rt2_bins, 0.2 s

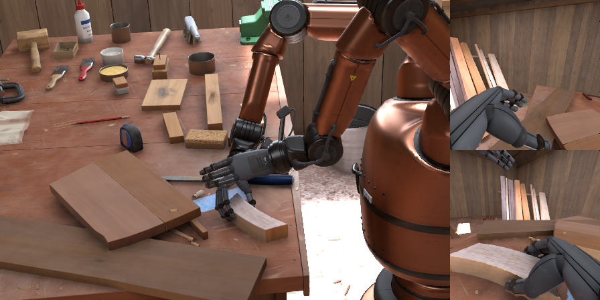R 487 85 24, -33 66 -68, 82 56 14, 44, tips 13 10 105, 17 67 105, 3 66 105, -11 64 102. L 520 246 232, 63 -56 -54, -73 -65 -18, 70, tips 13 2 105, 18 -81 106, 3 -81 105, -10 -81 102. Camera 462 1541 985, 3 -88 -48, -100 -1 -6

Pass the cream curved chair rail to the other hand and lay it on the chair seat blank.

0 128 128 129 128 128 128 163 128 128 128 128 128 128 128 128 128 128 128 128 128 128 128 128 128 128 32 128 128 128 128 128 128 128 128 128 128 128 128
